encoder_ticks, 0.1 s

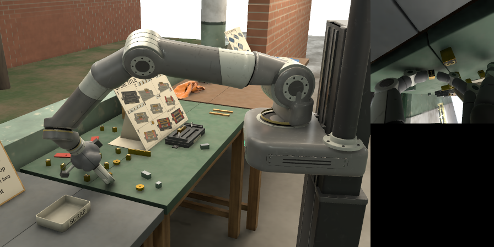R joints -15 73 -26 69 -25 74 34, 633 -138 810, -34 -48 -81, 67 -73 16, 18, tips 0 -22 157, 30 125 157, 0 20 160, -30 124 157. Torso joints 816. Base. Camera 214 1041 1462, 11 -93 -35, -99 -12 0
1883,2873,1755,2835,1760,2893,2432,18,0,-22,157,30,125,157,0,20,160,-30,124,157,816,0,0,2048

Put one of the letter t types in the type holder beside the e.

1885,2876,1756,2838,1761,2882,2433,18,0,-22,158,30,125,157,0,20,160,-30,125,157,816,0,0,2048
